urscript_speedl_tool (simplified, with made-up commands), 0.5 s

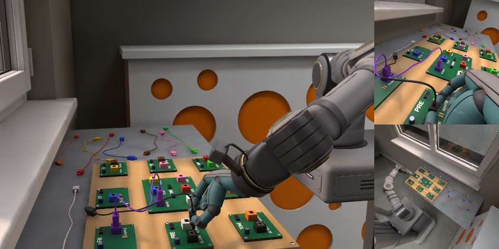R 6 280 580, -55 83 -7, -15 -2 99, 3, tips 15 27 90, 15 49 92, 5 38 53. Base. Camera 1133, 0 22 98, 100 1 0

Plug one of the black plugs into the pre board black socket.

speedl(in_tool([-0.001, 0.001, 0.002, 0.00, 0.00, 0.00]), a=5)
rq_move(255)
set_thumb([0.000, 0.000, 0.000])
set_index([0.000, 0.000, 0.000])
set_middle([0.000, 0.000, 0.000])
set_base([0.000, 0.000, 0.000])
